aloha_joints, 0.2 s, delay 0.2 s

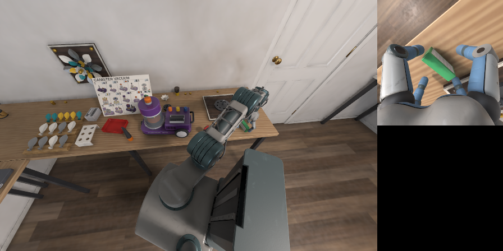R joints 115 -2 61 62 1 57 -63, -217 -613 44, -1 0 -100, 62 -79 -1, 101, tips 0 -60 157, 61 0 157, 0 60 157, -60 0 158. Torso joints 580. Base. Head -69 52. Camera -33 93 785, 22 -57 -79, -93 -36 0
[2.013, -0.029, 1.056, 1.084, 0.014, 1.001, -1.092, 0.63, 0.000, -0.060, 0.157, 0.061, 0.000, 0.157, 0.000, 0.060, 0.157, -0.060, 0.000, 0.158, 0.580, 0.000, 0.000, 0.000, -1.204, 0.907]

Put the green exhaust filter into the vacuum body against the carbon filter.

[2.013, -0.029, 1.056, 1.084, 0.014, 1.001, -1.093, 0.45, 0.000, -0.053, 0.157, 0.061, 0.000, 0.157, 0.000, 0.045, 0.157, -0.060, 0.000, 0.157, 0.580, 0.000, 0.000, 0.000, -1.204, 0.907]
